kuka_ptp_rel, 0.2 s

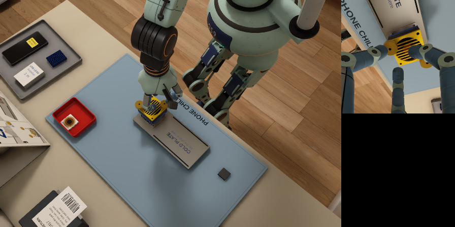R joints -26 22 106 -5 45 65, 415 207 136, 0 0 -100, 81 -58 0, 34, tips 0 -25 147, 21 13 146, -22 12 146. Torso joints 275. Base. Camera 602 598 888, -23 -40 -89, -86 51 -1

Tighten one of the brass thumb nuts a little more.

PTP_REL {A1 0.70, A2 0.61, A3 -1.15, A4 0.13, A5 0.51, A6 -24.86}
GRIP(34.3)
